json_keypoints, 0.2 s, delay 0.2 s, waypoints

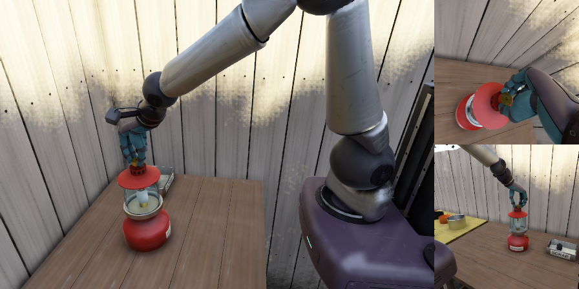R 578 -97 1096, 0 1 -100, 81 -58 -1, 21, tips 14 31 124, 21 66 125, 4 68 125, -13 62 121, -28 64 109. Base. Camera 311 483 1457, 8 -88 -46, -100 -9 1
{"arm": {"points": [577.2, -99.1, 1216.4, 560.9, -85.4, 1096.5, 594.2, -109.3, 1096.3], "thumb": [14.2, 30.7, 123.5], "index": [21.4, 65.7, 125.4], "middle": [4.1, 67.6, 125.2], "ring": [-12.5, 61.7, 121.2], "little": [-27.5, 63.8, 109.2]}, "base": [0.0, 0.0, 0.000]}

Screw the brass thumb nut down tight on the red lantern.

{"arm": {"points": [580.9, -96.9, 1216.4, 579.3, -84.2, 1096.4, 582.0, -110.5, 1096.5], "thumb": [18.3, 57.2, 113.1], "index": [20.2, 49.4, 119.2], "middle": [4.7, 58.4, 122.1], "ring": [-12.6, 61.6, 121.2], "little": [-27.5, 63.7, 109.2]}, "base": [-0.8, 0.3, 0.000]}
